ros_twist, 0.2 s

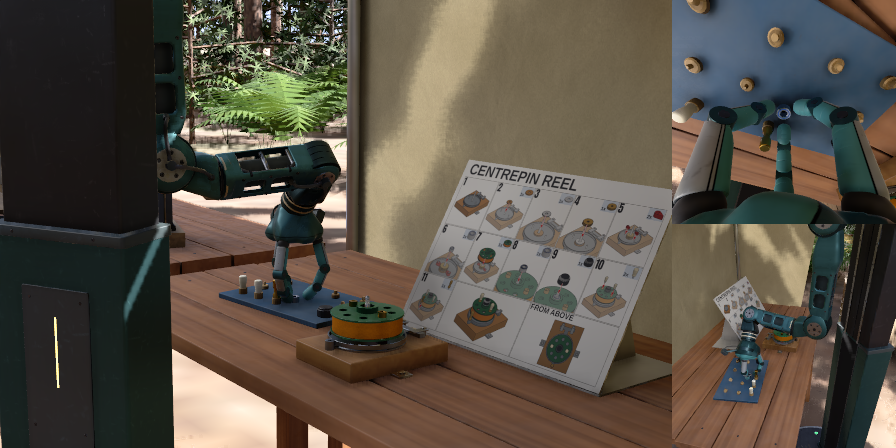R 320 -101 28, 0 0 -100, -49 -87 0, 28, tips 0 -21 152, 19 11 152, -20 12 152. Base. Camera -1225 -934 477, 88 43 -18, 44 -90 1

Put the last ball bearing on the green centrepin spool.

twist: {linear: {x: 0.003, y: 0.002, z: -0.015}, angular: {x: 0.00, y: 0.00, z: 0.00}}
gripper: {position: 0.020}
thumb: {thumb_x: 0.000, thumb_y: 0.012, thumb_z: 0.000}
index: {index_x: -0.005, index_y: -0.003, index_z: 0.000}
middle: {middle_x: 0.007, middle_y: -0.004, middle_z: 0.000}
cmd_vel: {linear: {x: 0.000, y: 0.000}, angular: {z: 0.00}}
